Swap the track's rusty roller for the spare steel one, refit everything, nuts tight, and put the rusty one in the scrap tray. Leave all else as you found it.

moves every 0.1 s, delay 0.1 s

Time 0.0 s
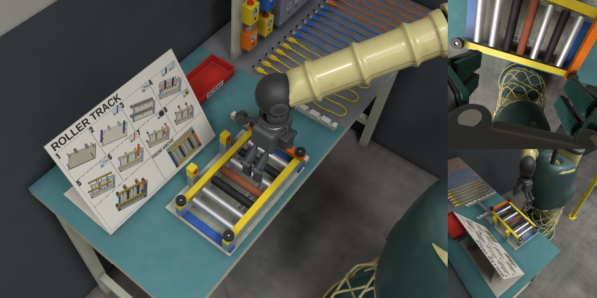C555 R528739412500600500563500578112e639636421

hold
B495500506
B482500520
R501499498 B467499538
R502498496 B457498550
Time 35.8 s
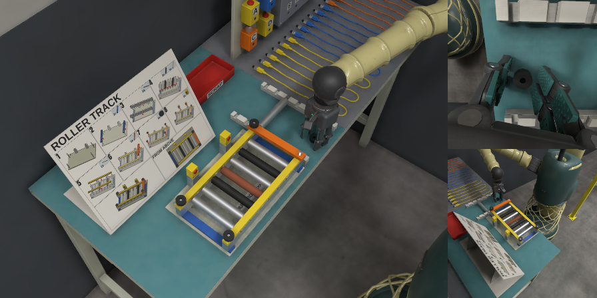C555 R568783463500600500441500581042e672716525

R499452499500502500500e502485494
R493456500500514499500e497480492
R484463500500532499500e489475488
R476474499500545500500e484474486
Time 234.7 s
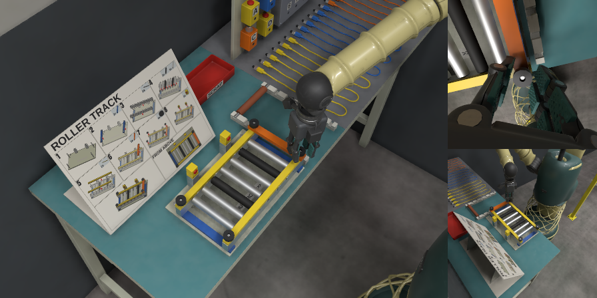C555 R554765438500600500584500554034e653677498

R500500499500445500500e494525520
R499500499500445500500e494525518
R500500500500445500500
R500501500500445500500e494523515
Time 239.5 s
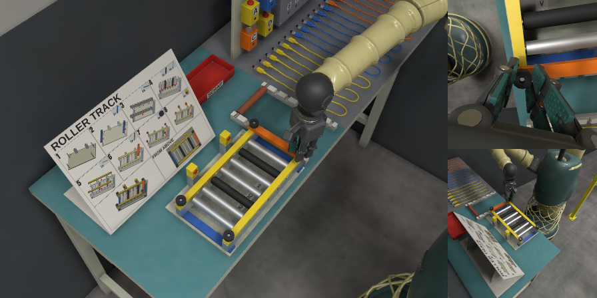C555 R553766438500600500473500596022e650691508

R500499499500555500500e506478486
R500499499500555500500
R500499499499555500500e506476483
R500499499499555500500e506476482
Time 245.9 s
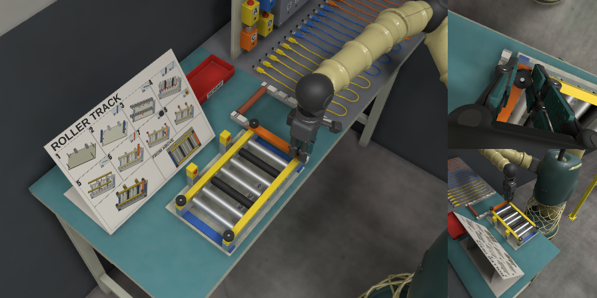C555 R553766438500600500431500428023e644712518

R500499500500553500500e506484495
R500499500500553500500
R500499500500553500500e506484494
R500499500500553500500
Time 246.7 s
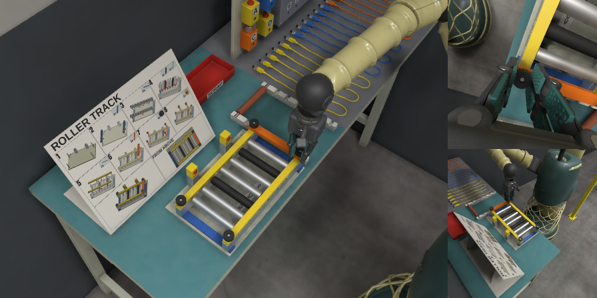C555 R553766438500600500430500572023e648697511

R500499500499553500500e505481490
R500499500499553500500
R500499500499553500500e506480488
R500499499500553500500e506481488
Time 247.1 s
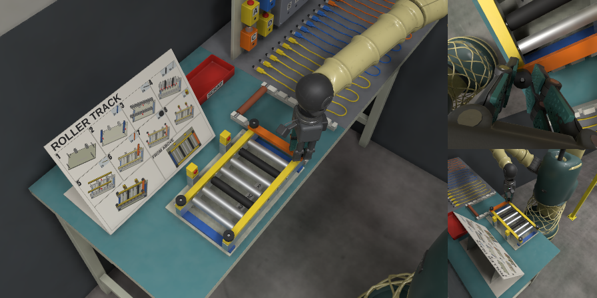C555 R553766438500600500503500600023e651688506

R500499499500553500500
R500499499499553500500e506477483
R500499499499553500500e506477483
R500499499499553500500e506476481
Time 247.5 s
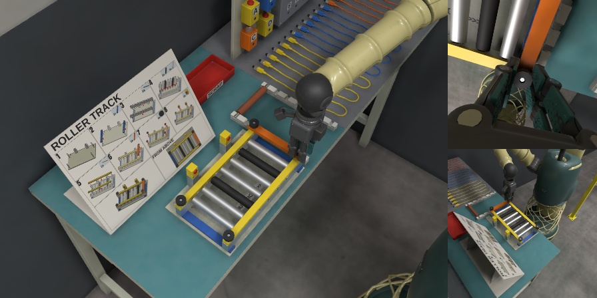C555 R553766438500600500574500567023e653678499

R500499499500554500500e506475478
R500499499500554500500
R500499499500554500500e505472473
R500499499500554500500
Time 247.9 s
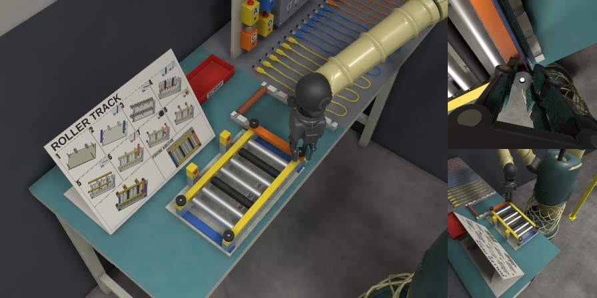C555 R553766438500600500600500494023e655667489

R500499498500555500500e503471466
R500499498500550500500
R500499499500530500500
R500498499500513500500
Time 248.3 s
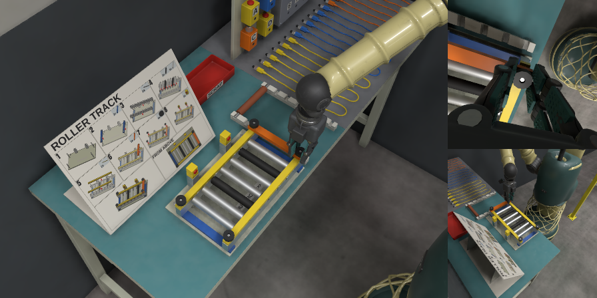C555 R553766438500600500574500432025e656658477

hold
hold
R500498499500501500514
R500498499500500500510e500501502
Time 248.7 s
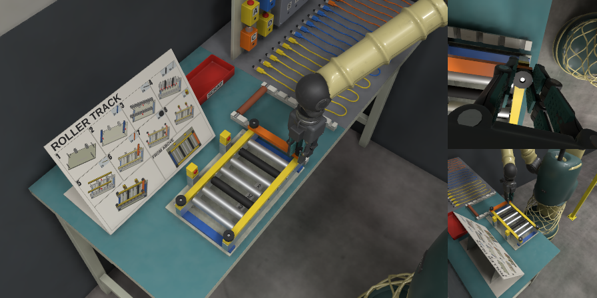C555 R553766438500600500569500428024e656657476

Re500501502
hold
R500501500500494500500
R501500500500475500500e499514519
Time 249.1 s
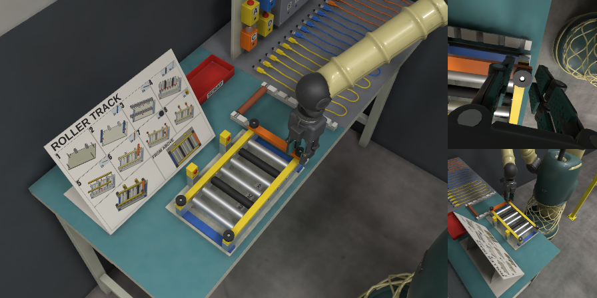C555 R553766438500600500570500429034e656658477

R500500500500457500500e498524531
R500501501500450500500e497527532
R500500500501456500500e497524526
R500499499501475500500
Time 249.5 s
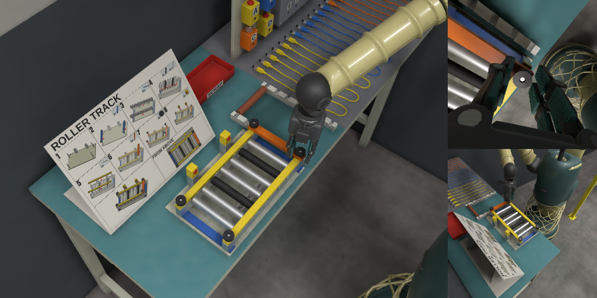C555 R553766438500600500598500482034e655668490

hold
hold
R500500499500501500480
hold
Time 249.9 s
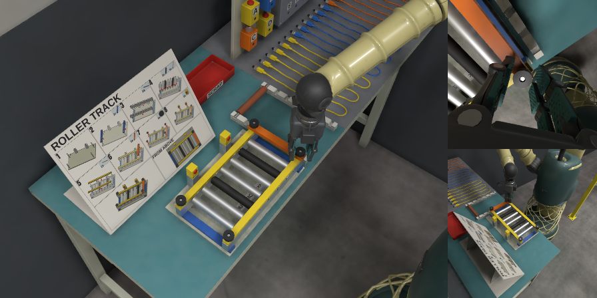C555 R553766438500600500600500496034e654669491

R500500500
hold
R500500500500503500500
R500500500500515500500
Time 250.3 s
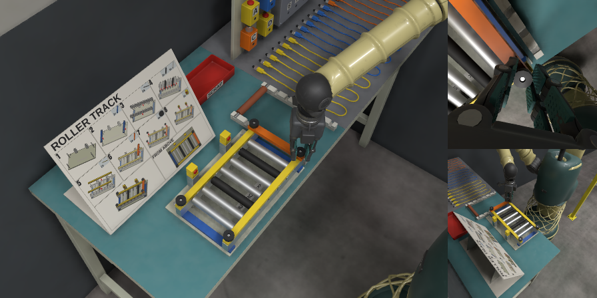C555 R553766438500600500600500495024e655669490

R500500499500527500500e502487486
R500500499500532500500
R500500499500529500500
R500500499500518500500
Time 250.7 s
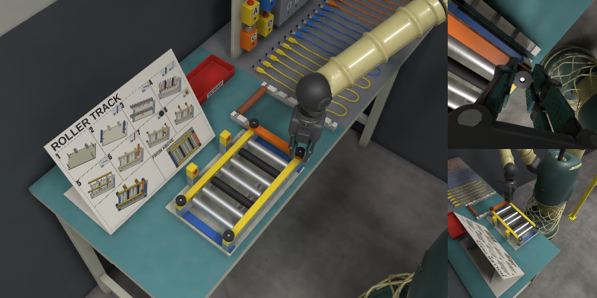C555 R553766438500600500591500459023e655662483

R500499499
hold
hold
hold
R500499499500520500500e501491489
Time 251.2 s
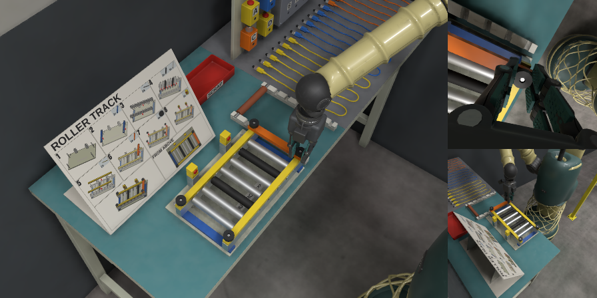C555 R553766438500600500587500450023e655661482

R500499499500537500500
R500499499500529500500e501485480
R500499499500513500500
hold
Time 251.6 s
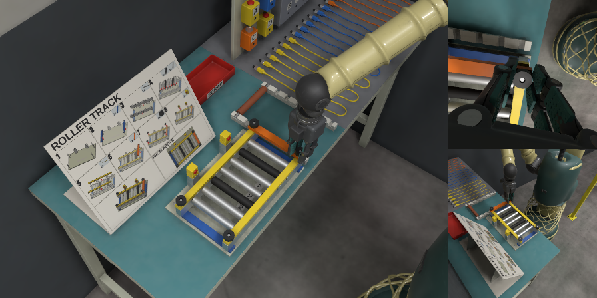C555 R553766438500600500566500425024e655657476

hold
R500499499501501500516
hold
hold
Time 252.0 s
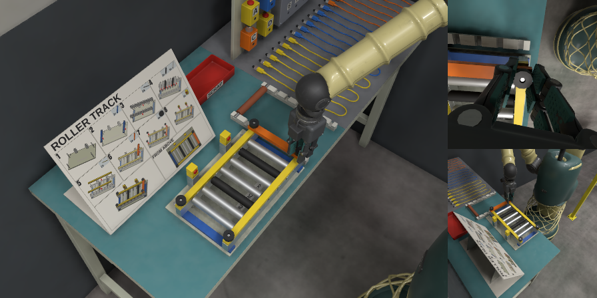C555 R553766438500600500564500423032e655656475

hold
R500497500
R499485503
R496474509500499500500e510501505
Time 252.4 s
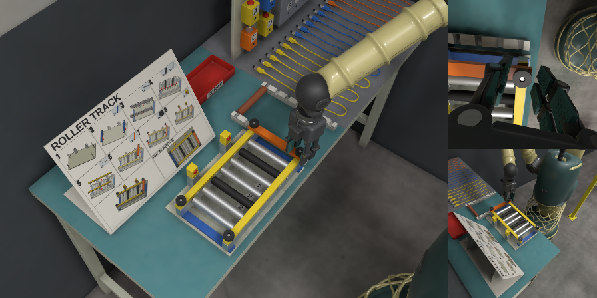C555 R553765438500600500564500423040e657656474

R488479525500497500500e504508514
R480493541500496500503e495515519
R476502548500496500500e490517520
R476502548500496500496e489518518
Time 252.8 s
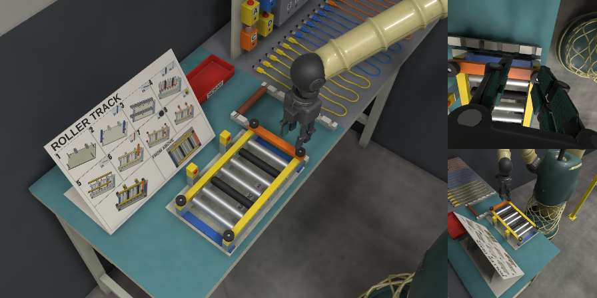C555 R547758451500600500567500426043e656661482

R476500548500495500500e488517516
R476500548501495500500e487517515
R476501549501496500500e486517515
R477501548501496500500e485517514
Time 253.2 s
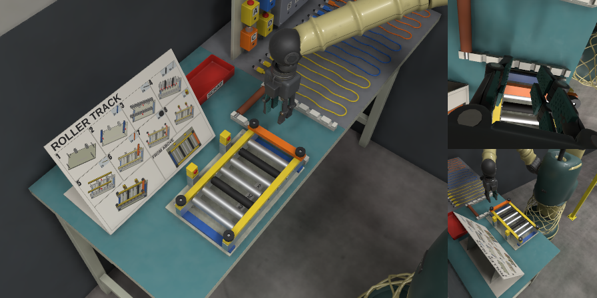C555 R536758472500600500572499431039e650669489

R477501548501495500500e484517512
R477503547501495501500e483518511
R480513540501496501500e483518510
R485524531e484518510
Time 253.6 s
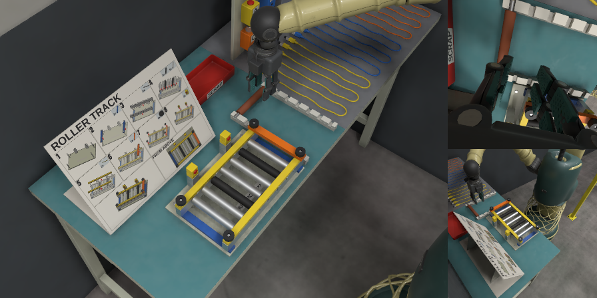C555 R526759492500600499577500436039e643677494

R491530517501499500500
R496529506
R499517500
R500506498
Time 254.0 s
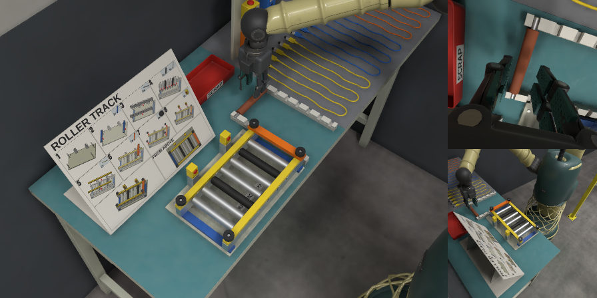C555 R523771499501600500578499437039e639681496

hold
hold
R501511500500499500494
R501523500e497509507
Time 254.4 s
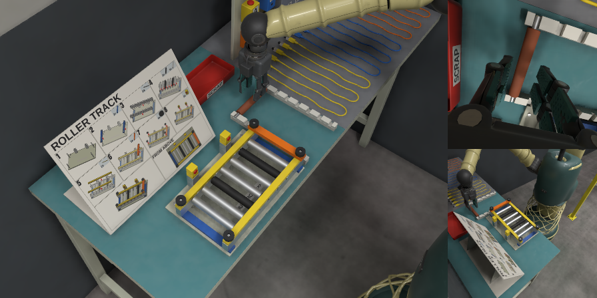C555 R523772498500600500578500437039e639682496

R500526501e496511507
R499521501e496508504
R500513499
R500507499
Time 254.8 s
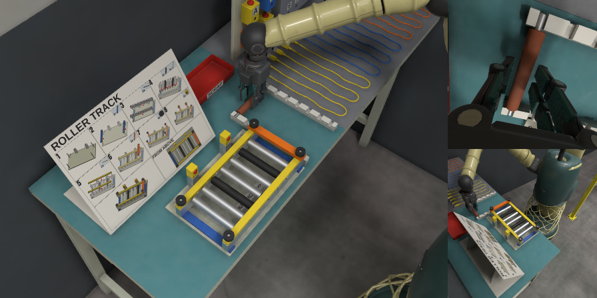C555 R523782499500600500578500438033e637685499

hold
hold
R500499499500500500479
hold
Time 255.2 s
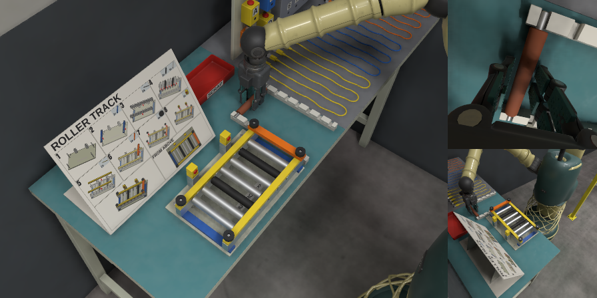C555 R523783499500600500578500438033e637685499

hold
hold
hold
hold
R497483501
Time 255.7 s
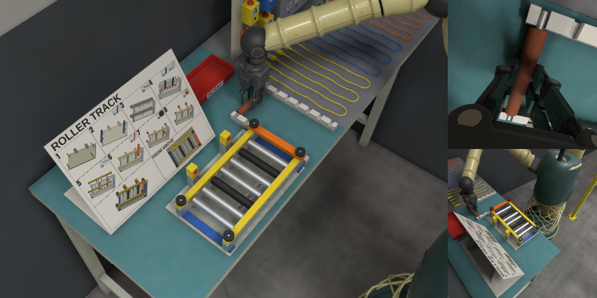C555 R523783499500600500578500438022e637685499

R492469504e500494495
R477470511e486501494
R462484519e468511493
R452495523e457519491
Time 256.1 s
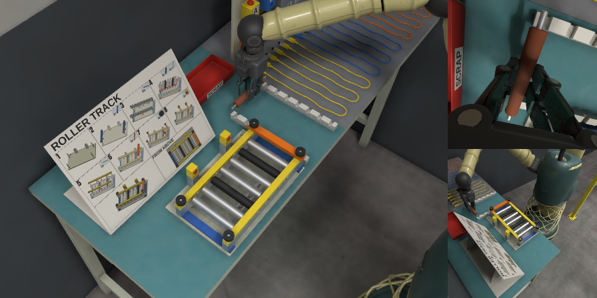C555 R516773502500600500578500438022e630686496

R451499524e454523489
R452499523e454526488
R453500523e454529487
R460501520e459528487
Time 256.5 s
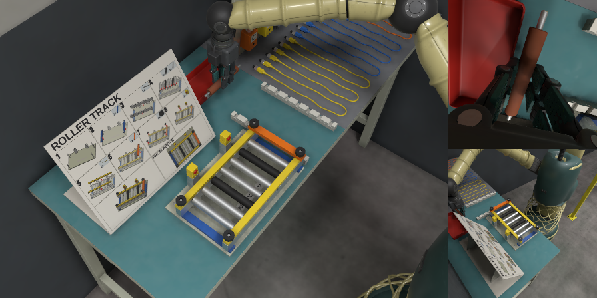C555 R495772512501600499578499438022e609698491

R469500515e468524488
R483499508e482513492
hold
hold
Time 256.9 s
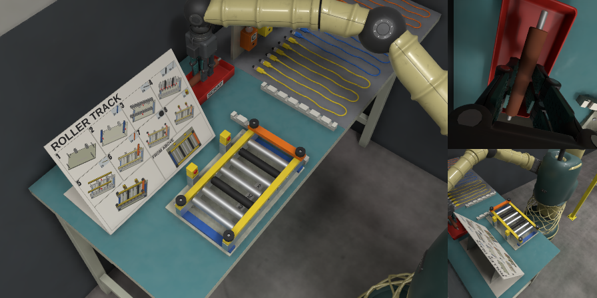C555 R484773518501600500578499438022e600705487

R501498500
R500500500
R500509502500499500500
R501517504500497500500
